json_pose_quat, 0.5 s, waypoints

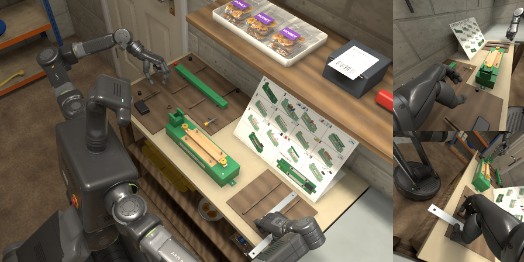R 439 -428 836, 3 0 -100, -18 98 0, 20, tips 17 23 106, 17 71 107, 6 44 75, -10 40 66, -21 39 60. L 418 309 948, -12 -51 -85, -85 49 -18, 35, tips 15 -22 124, 23 -72 125, 6 -72 125, -10 -40 66, -22 -39 59. Base. Camera -15 -746 2000, 32 55 -77, 86 -51 0
{"right": {"position": [0.439, -0.428, 0.836], "rotation": [0.014, -0.092, 0.996, 0.000], "gripper": 0.020, "thumb": [0.017, 0.023, 0.106], "index": [0.017, 0.071, 0.107], "middle": [0.006, 0.044, 0.075], "ring": [-0.010, 0.040, 0.066], "little": [-0.021, 0.039, 0.060]}, "left": {"position": [0.418, 0.309, 0.948], "rotation": [0.180, 0.461, -0.845, 0.204], "gripper": 0.035, "thumb": [0.015, -0.022, 0.124], "index": [0.023, -0.072, 0.125], "middle": [0.006, -0.072, 0.125], "ring": [-0.010, -0.040, 0.066], "little": [-0.022, -0.039, 0.059]}, "base": [0.000, 0.000, 0.000]}

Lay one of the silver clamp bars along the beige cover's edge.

{"right": {"position": [0.438, -0.426, 0.799], "rotation": [-0.001, -0.091, 0.996, 0.003], "gripper": 0.019, "middle": [0.007, 0.044, 0.074], "little": [-0.021, 0.039, 0.059]}, "left": {"index": [0.023, -0.071, 0.125]}}
